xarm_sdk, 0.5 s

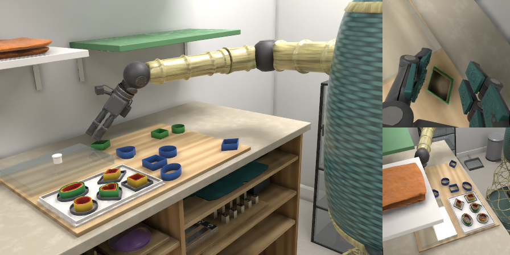R 938 -47 78, 55 32 -77, 50 -86 0, 53. Camera 47 834 469, 49 -82 -31, -86 -50 -4
arm.set_servo_cartesian([937.6, -47.5, 78.2, 180.0, -39.8, 30.2])
arm.set_gripper_position(400)

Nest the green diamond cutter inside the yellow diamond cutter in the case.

arm.set_servo_cartesian([937.3, -47.5, 64.2, 180.0, -39.8, 30.0])
